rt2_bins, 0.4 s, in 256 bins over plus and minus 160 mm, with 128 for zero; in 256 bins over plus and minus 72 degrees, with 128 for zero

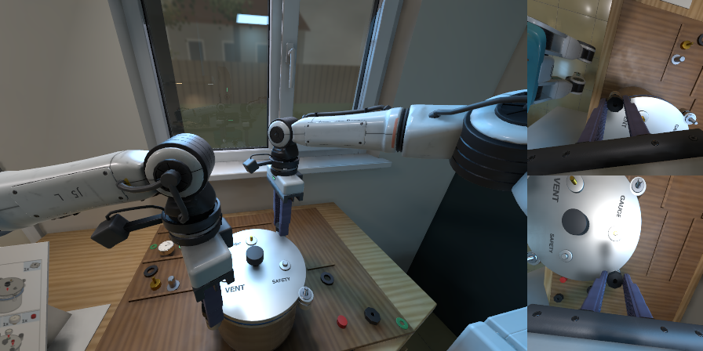R 547 -87 185, 1 0 -100, 98 19 0, 33. L 355 68 185, 0 0 -100, 87 48 0, 33. Base. Camera 162 -7 513, 91 -7 -41, -8 -100 0

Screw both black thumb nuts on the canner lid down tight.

0 127 128 128 128 129 127 168 128 128 128 128 128 99 210 128 128 128
